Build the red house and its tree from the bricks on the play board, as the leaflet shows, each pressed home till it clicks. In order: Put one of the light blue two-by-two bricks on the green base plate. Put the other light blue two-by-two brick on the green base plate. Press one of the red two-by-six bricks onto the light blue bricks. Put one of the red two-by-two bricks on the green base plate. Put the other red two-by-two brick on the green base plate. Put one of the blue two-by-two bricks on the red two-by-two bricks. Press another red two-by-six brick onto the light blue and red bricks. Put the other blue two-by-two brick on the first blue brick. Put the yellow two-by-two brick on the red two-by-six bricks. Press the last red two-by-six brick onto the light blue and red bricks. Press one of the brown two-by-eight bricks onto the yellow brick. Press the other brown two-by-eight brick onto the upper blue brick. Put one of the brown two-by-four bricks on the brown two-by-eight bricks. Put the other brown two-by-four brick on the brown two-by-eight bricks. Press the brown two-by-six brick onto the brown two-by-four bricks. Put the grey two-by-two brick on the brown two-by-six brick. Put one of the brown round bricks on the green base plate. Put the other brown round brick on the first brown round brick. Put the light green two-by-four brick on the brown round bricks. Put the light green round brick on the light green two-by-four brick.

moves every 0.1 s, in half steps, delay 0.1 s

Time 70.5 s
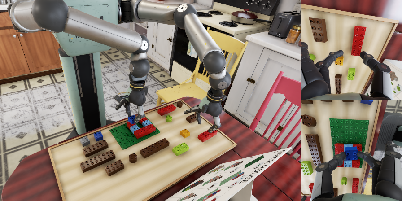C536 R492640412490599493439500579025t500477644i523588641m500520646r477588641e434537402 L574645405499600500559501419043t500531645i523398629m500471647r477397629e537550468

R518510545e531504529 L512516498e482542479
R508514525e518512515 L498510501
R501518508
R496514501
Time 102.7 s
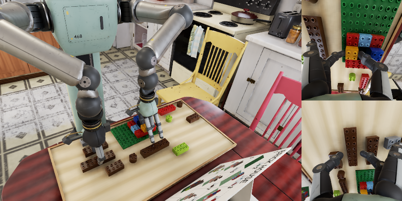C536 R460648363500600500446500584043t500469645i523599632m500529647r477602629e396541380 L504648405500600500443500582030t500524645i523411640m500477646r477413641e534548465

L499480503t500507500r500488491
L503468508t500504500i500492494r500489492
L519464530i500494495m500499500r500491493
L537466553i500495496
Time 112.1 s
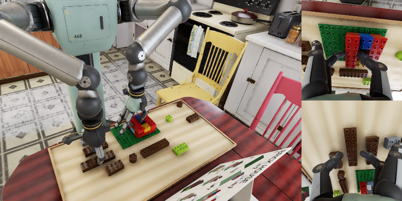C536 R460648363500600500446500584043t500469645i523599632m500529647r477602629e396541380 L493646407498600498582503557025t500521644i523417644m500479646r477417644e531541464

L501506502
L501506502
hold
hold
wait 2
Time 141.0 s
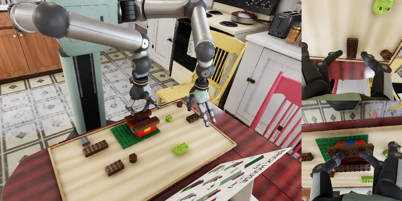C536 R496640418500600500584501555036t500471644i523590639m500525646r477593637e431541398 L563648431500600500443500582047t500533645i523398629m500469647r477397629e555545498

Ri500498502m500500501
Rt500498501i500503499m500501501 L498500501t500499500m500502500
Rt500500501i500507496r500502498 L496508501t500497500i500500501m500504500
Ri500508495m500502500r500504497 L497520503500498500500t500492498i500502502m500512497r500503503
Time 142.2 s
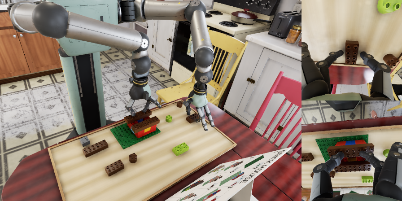C536 R496640418500600500584500554039t500471644i523598633m500528646r477599632e431541398 L563654432500600500442500581043t500531645i523398629m500471647r477398629e555548497

R496500501r500501499 Lt500499500m500502500
R496490501t500498501m500501501r500502499 Lt500495500m500506500
R496478499t500497501m500503501r500502498 Lt500492500m500509500
R492474484499498498500t500496500r500502498 Lt500490500m500505500
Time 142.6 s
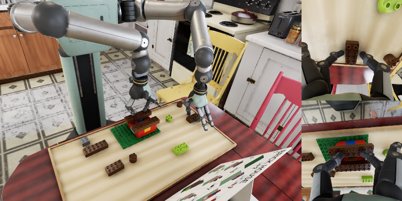C536 R496639418500600500584500554041t500470645i523597634m500529646r477601630e431541398 L563654432500600500442500581037t500529645i523398629m500474647r477399631e555548497

R486478467500492500500t500497500m500502500 Lt500495500m500506500
R479486444500472500500 Lt500501500m500502499
R477492426500454500500e469478485 Lt500493497i500502502m500517494r500500499
R473498422500442500500e473478488 Lt500482493i500506505m500529487r500503502
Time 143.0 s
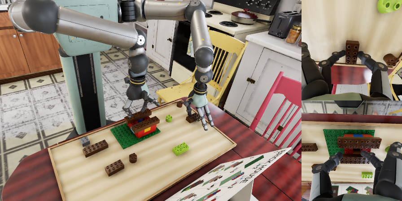C536 R493635409500600500575500566046t500467645i523597634m500531647r477602629e426538395 L563654432500600500442500581029t500525645i523398629m500478647r477399631e555548497

R473498422500434500500e475482489 Lt500475489m500536481r500506505
R473500422500430500500e478484491 Li500506505m500534482r500506504
R475502426500432500500 L496496501t500475490i500506505m500535482r500504503
R475504426500432500500 L496484501500502500500t500476490i500507505r500503502
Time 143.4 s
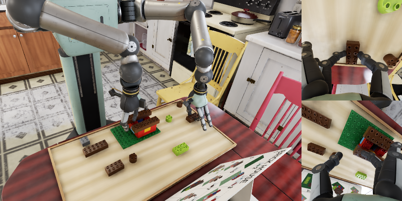C536 R487635390500600500529500596047t500467645i523597634m500531647r477602629e419532392 L563654432500600500442500581025t500523644i523405635m500480646r477410639e555548497

R474506424500430500500 L493466498500506500500i500507505r500501501
R475508426500430500500 L479448495500520500500i500507504
R475510426500430500500e489520487 L463434492500538500500i500507504
R474514424499432498500e488540479 L449438488502552499500
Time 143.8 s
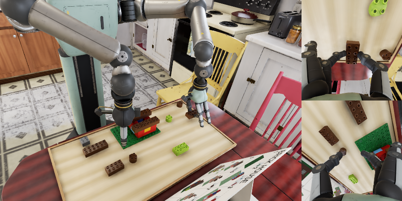C536 R483637375500600500483500599047t500467645i523597634m500531647r477602629e417531391 L561646431500600500451500587025t500523644i523412640m500480646r477411640e555545498

R471522423500434500500e491548480 L438448485502562499500i500506503
R474534431498450501500e499550485 L431460484502566499500
R481542445498470501500e503548490 L430468482501566502500i500505502
R489536468e504540494 L428474482501564502500i500504502
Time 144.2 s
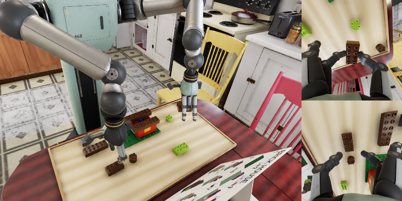C536 R478644358500600500443500582047t500467645i523597634m500531647r477602629e414542386 L545635427500600500502500600025t500523644i523419644m500480646r477411640e551535495

R494526489499496498500e505532496 L426478481500564500500
R496512501e506522498 L423480480500566500500
L423484480503564501500
L421488481503566501500e466476457
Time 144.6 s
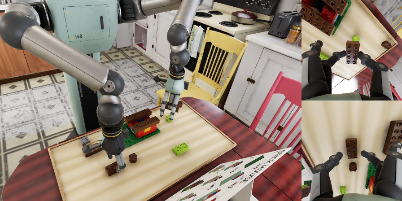C536 R477648357500600500442500581047t500467645i523597634m500531647r477602629e414546385 L529631422500600500550500587025t500523644i523422645m500480646r477411640e546530488

L422494482501562502500
L421496481500556500500
L426498481500544500500
L435504482500528500500
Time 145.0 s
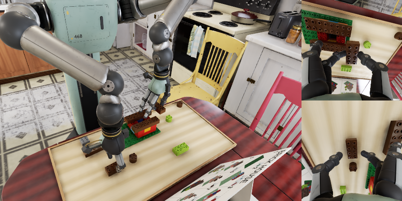C536 R477648357501600500442500581047t500467645i523597634m500531647r477602629e414546385 L513630417501600500581499559025t500523644i523422645m500480646r477411640e539526479

L452510489
L473516495499502503500
L491520499
L501514502
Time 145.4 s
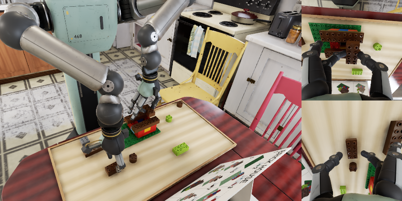C536 R477648357501600500442500581047t500467645i523597634m500531647r477602629e414546385 L506633415500600500584500555025t500523644i523422645m500480646r477411640e537529475

L501508504
hold
hold
hold
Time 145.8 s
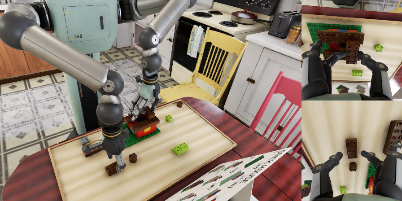C536 R477648357501600500442500581047t500467645i523597634m500531647r477602629e414546385 L506635416500600500583500555025t500523644i523422645m500480646r477411640e537529475

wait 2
L498498501499500498500
hold
R501498502
hold
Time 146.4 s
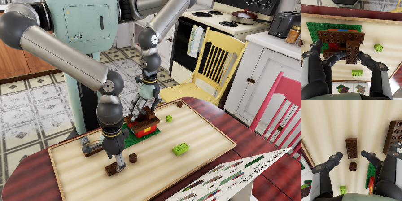C536 R477648357501600500442500581047t500467645i523597634m500531647r477602629e414546385 L506635416500600500583500555025t500523644i523422645m500480646r477411640e537529475

R499500503
hold
hold
hold
hold
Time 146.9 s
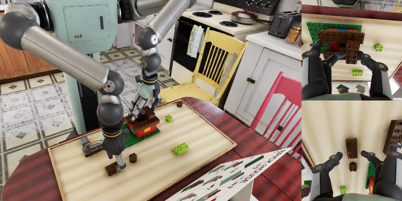C536 R477648357501600500442500581047t500467645i523597634m500531647r477602629e414546385 L506635416500600500583500555025t500523644i523422645m500480646r477411640e537529475

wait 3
L501500502
hold
hold
L499498503
hold
hold
L497502503500498500500
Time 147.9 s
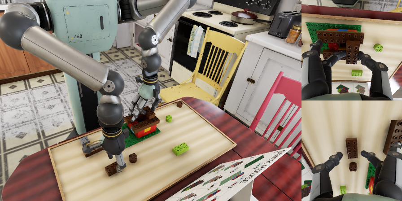C536 R477648357501600500442500581047t500467645i523597634m500531647r477602629e414546385 L506635416500600500583500555025t500523644i523422645m500480646r477411640e537529475

L497506503500496500500
R499498503 L497508503500496500500e496502493
L499506503
L498506501
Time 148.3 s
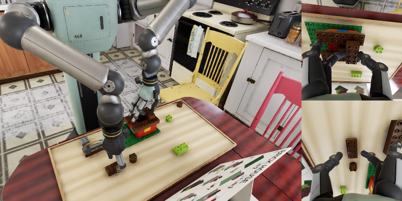C536 R477648357501600500442500581047t500467645i523597634m500531647r477602629e414546385 L506636416500600500582500557025t500523644i523422645m500480646r477411640e537530474

L499508503
L499508503
L499510503
L499516503
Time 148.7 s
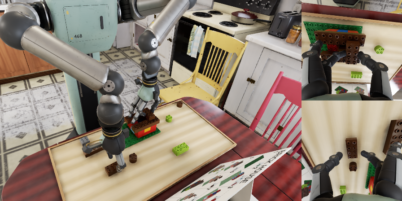C536 R477648357501600500442500581047t500467645i523597634m500531647r477602629e414546385 L506638416500600500582500557025t500523644i523422645m500480646r477411640e537531474

L499520503
L499516503
L499514503
L499510503
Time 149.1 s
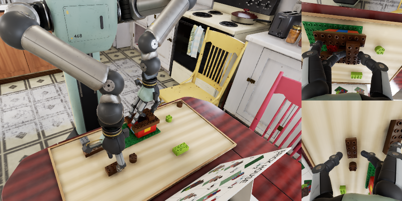C536 R477648357501600500442500581047t500467645i523597634m500531647r477602629e414546385 L506639416500600499582500557025t500523644i523422645m500480645r477411640e537531473

L499504503
L499504503
hold
hold
R496508501t500501500i500506495m500498500
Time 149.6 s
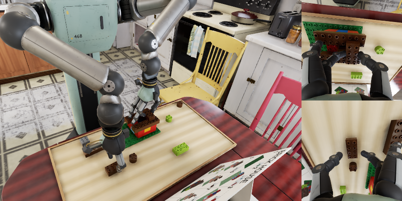C536 R477648357501600500442500581047t500467645i523597634m500531647r477602629e414546385 L506638416500600500582500557025t500523644i523422645m500480645r477411640e537531474

R496520499t500505499i500505496m500492498r500499501
R496528499t500501500i500505495m500499500r500500501
R498528501t500504499i500502498m500495499
R499516503t500500501i500502498m500503501
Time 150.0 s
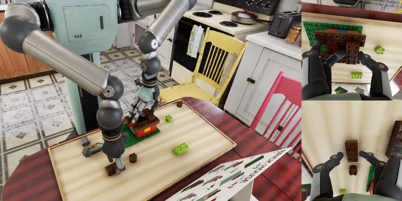C536 R477653356501600500442500581041t500469644i523601630m500527646r477603629e415549385 L506638416500600500582500557025t500523644i523422645m500480645r477411640e537531474

R499504503i500501499
hold
Rm500501500
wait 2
Rt500504500m500496500 L499502503t500488496m500519493
Rt500508500m500493500 L499500503t500501500m500501500
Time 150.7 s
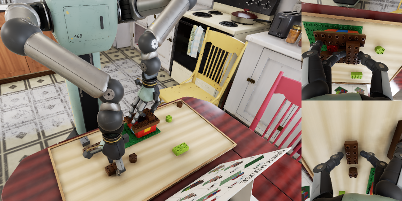C536 R477654357501600500442500581043t500469645i523602629m500529647r477602629e415550385 L506638416500600500582500557025t500523644i523422645m500480645r477411640e537531474

Rt500506500m500490500 Lm500499500
Rt500506500m500495500
Rt500506500m500495500 L499500503t500500499
Rt500510497i500498502m500487496r500499501 Lt500501500m500500499
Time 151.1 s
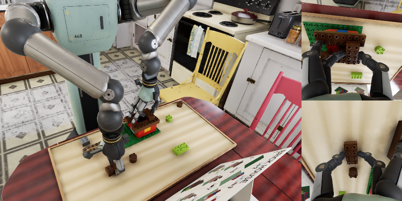C536 R477654356501600500442500581029t500475645i523602629m500522647r477602629e415550385 L506638416500600500582500557029t500525644i523422645m500478646r477411640e537531474

Rt500518493i500495505m500473488r500496504 L499496503t500505500i500498499m500496500r500499499
Rt500523490i500494505m500465482r500494505 L499492503t500507501i500487493m500492501r500493495
Rt500521491i500494505m500468484r500493506 L498480501i500484490m500492501r500490492
R499496503t500522491i500494505m500467484r500494505 L501468504t500503501i500484490m500496501r500492494
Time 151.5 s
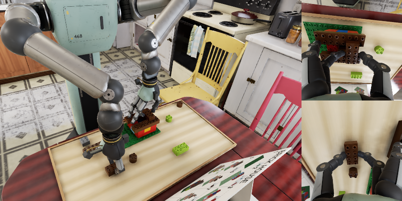C536 R477654356501600500442500581025t500478645i523597634m500521646r477597634e415550385 L506637416500600500582500557041t500530644i523412640m500472646r477405636e537530474

R499482503i500493505r500494505 L517462518500506500500i500487491m500499500r500496496
R500466506500496500500i500493505r500494504 L533462535503514501500i500491493r500496497
R502448518498478501500 L547474550505534502500i500495495r500496497e519476544
R509436533498458501500t500521491i500495503r500497502 L556490557508554504500i500498498e517478543
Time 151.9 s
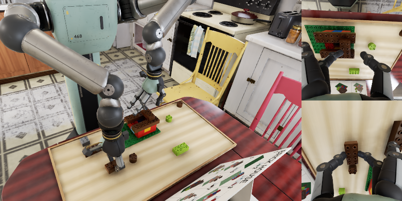C536 R477648358501600500436501577025t500478645i523590639m500521646r477590639e414545385 L513630422499600501589500546043t500531645i523401632m500471647r477402634e540525482

R515436550501440502500r500495503 L557498556510564503500i500496496r500496496e522496539
R518446564501430502500 L552502554511566502500i500496496r500497497e523512530
R520458571500424500500i500496502 L552504554513566500500
R522466575502424499500r500497501 L552506552510564499500
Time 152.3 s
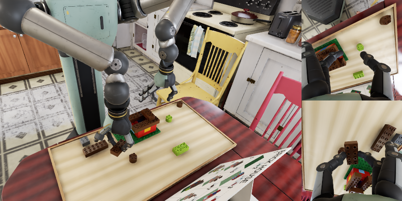C536 R481637369500600499410500543025t500478645i523586641m500521646r477586642e414536388 L523630433499600508600500504043t500531645i523401633m500471647r477399630e544524490

R522474577503424501500 L549508551510564499500r500499499
R524478581501422502500i500496502m500466484r500497501 L548510553511566496500e513508521
R526484582500422500500r500496502e531466536 L549512551509566495500i500496496e517512524
R525488580502426499500r500495502 L547516550509566495500
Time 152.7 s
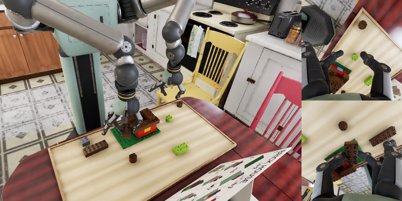C536 R486632386500600500401500486025t500478645i523582644m500521646r477582643e418527394 L535632444506599513590500457043t500531645i523402633m500471647r477398629e547524496

R522492577502438499500 L547522551508566493500
R520498571502452499500 L545530550508562493500e521526531
R516504560502472499500 L538544542507546496500i500496496e523538524
R512510547500488500500i500498500 L531556534503530497500e524548519
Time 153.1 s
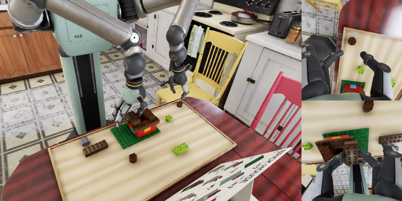C536 R492631403500600500417500444025t500478645i523580644m500521646r477578645e425522402 L547640456518598513558500419043t500531645i523402633m500471647r477397629e552529504

R506516523 L515546518e518544511
R501520508 L502530506499504498500e511536501
R496514499 L496512499i500496496
R496508499
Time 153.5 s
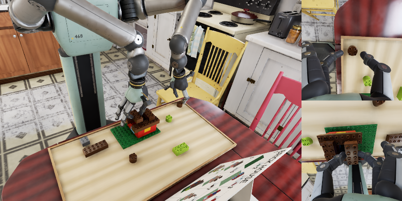C536 R493635406500600500418500443025t500478645i523578644m500521646r477578645e428524402 L549648459519597512553500415043t500531645i523402633m500471647r477397629e555536506

hold
hold
Li500496496
hold
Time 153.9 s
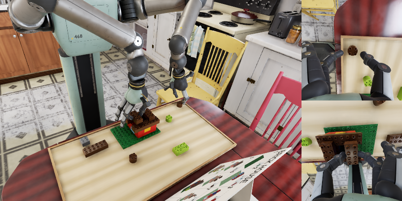C536 R494635406500600500418500443025t500478645i523578644m500521646r477578645e428524402 L549648459520597512553500415043t500531645i523403634m500471647r477397629e555536506

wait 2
Li500496497
R496498499 L497496499
hold
Li500496496
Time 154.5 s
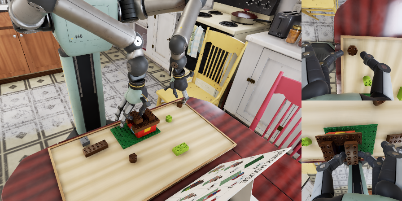C536 R493635406500600500417500443025t500478645i523578644m500521646r477578645e428524402 L549648458519597512553500415043t500531645i523400632m500471647r477397629e555536506

hold
Li500496497
Li500497498
Li500497497
hold
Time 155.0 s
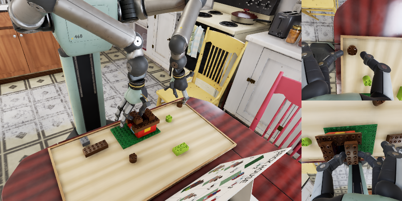C536 R493635406500600500417500444025t500478645i523578644m500521646r477578645e428524402 L549648458520597512553500415043t500531645i523398630m500471647r477397629e555536506

Li500498498
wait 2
R499502503
R499506504499502498500
R499508503
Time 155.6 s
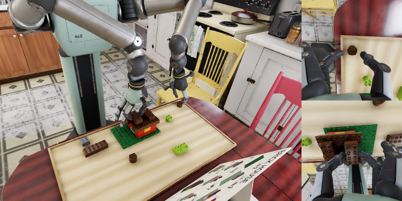C536 R493635406500600500417500444025t500478645i523578644m500521646r477578645e428525402 L549648458520597512553500415043t500531645i523399631m500471647r477397629e555536506

R498506501500502500500
R498506501
R496506501
R496508501
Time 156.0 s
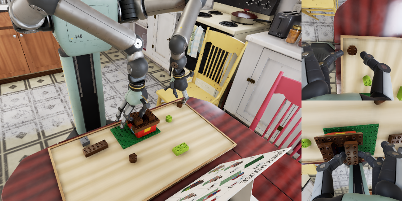C536 R494638407500600500417500445025t500478645i523578644m500521646r477578645e428526402 L549648458520597512553500415043t500531645i523399631m500471647r477397629e555536506

R496512501
R496516501
R496520501
Rt500522491i500499501m500465483
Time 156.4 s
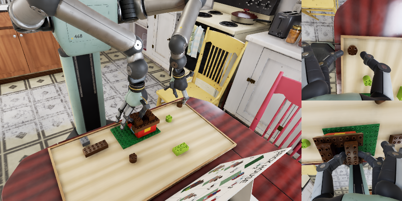C536 R494639407500600500417500445025t500479644i523578644m500521646r477578645e429527402 L549647459520597512553500415043t500531645i523399631m500471647r477397629e555536506

Rt500524490m500464482
R496510501m500463482
R496504501
R496504501
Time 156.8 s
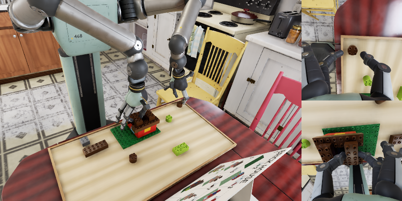C536 R494639407500600500417500445025t500479644i523578645m500521646r477578645e429527402 L549648458520597512553500415043t500531645i523399631m500471647r477397629e555536506

Rm500463481
R496504501
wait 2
R496502501t500513496m500480493
R496500501t500500499m500499500
Rt500499500m500501500
hold
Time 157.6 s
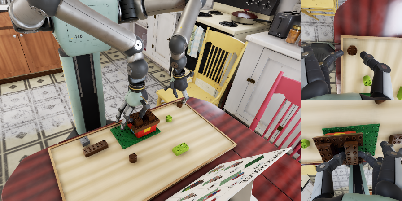C536 R494639407500600500417500445029t500476644i523577645m500523646r477578645e429527402 L549648458519597512553500415043t500531645i523399631m500471647r477397629e555536506

Rt500500499
R496498501t500499500m500500499
R496496501t500495500i500502499m500504500r500502499
R498492501t500492500i500513493m500507500r500512494
R498480501i500517491r500517491
R493468498500502500500t500496500i500516490
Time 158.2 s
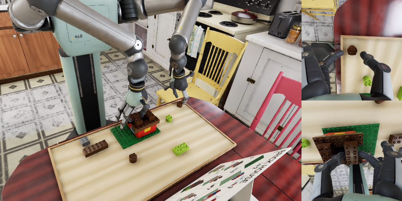C536 R494638407500600500417500445036t500473644i523581644m500526646r477581643e428526402 L549648458520597512553500415043t500531645i523399631m500471647r477397629e555536506

R473466484500514500500i500512491m500501500r500513491
R452470466500530500500i500508493
R441480459500548500500i500509492r500506495
R441490457499562498500r500504496
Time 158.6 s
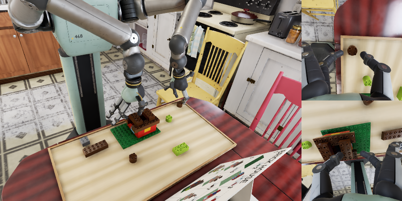C536 R487631402500600500409500459043t500469644i523596635m500530646r477599632e419522396 L549648458519597512553500415043t500531645i523399631m500471647r477397629e555536506

R445498462500566500500i500507494
R445502462500570500500i500504496r500502498e451510468
R442506461500570500500i500504497r500504496e450510471
R442508461500570500500i500501499r500504496
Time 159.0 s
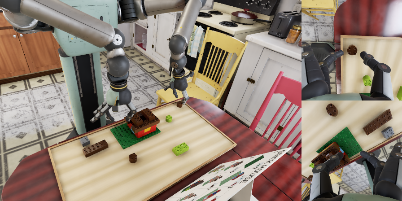C536 R475631393501600500400501509043t500469644i523602630m500530646r477599632e407524389 L549648458519597512553500415043t500531645i523399631m500471647r477397629e555536506

R442514461500570500500
R445518462500568500500
R447524463500568500500
R450532466500566500500
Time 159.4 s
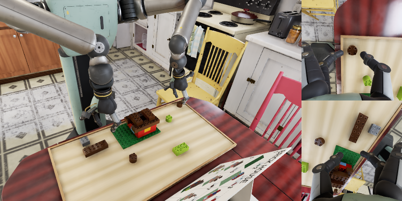C536 R463635384501600500418500557043t500469644i523601630m500530646r477599632e395530383 L549648458520597512553500415043t500531645i523399631m500471647r477397629e555536506

R457546473500552500500
R468554479500532500500
R481548488498516501500
R492530496i500502498e510512499
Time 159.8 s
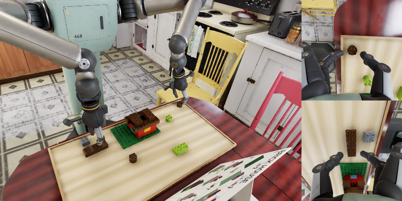C536 R455645378500600500442500582043t500469644i523601631m500530646r477599632e390538379 L549647458520597512553500415043t500531645i523399631m500471647r477397629e555536506

R499512503500500500500e511504501
hold
hold
R498500501
